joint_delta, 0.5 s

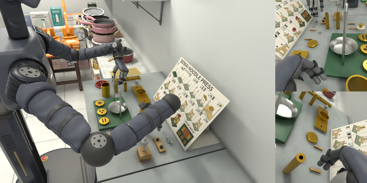R joints 64 56 -65 85 104 -67 -53, 557 -267 92, 0 0 -100, 29 96 0, 62, tips 15 8 125, 24 85 126, 6 85 126, -10 40 66, -21 39 60. L joints 37 39 -31 96 91 -87 -17, 465 148 84, -42 -22 -88, -47 88 0, 33, tips 15 -23 125, 24 -71 126, 6 -71 126, -10 -40 66, -21 -39 60. Torso joints 641. Base. Camera 224 -850 726, 29 76 -57, 94 -34 4

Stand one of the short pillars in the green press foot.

R500500500499500500500501t501500500i500500500m500500500l500500500 L478493489476482520466501t500500500i500500500m500500500r500500500l501500500 B500500500
